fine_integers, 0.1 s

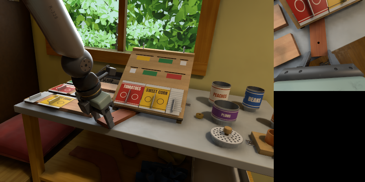R 635 -8 17, 38 -14 -92, -35 -94 0, 55. Base. Camera 150 -258 326, 90 27 -34, 31 -95 6
63456,-828,1697,29566,-5390,6216,5505,0,0,0

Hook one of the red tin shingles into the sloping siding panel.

65135,-4218,1693,29929,-4051,6482,4504,4,0,0
